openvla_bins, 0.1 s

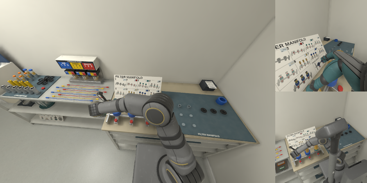R -123 60 649, -12 0 99, 99 -12 12, 81, tips 13 -9 104, 18 87 105, 4 88 106. Base. Camera 1550, 0 -69 -73

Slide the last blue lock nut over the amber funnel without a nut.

143 126 131 128 132 132 255 128 128 128 128 128 128 128 128 128 128 128 128
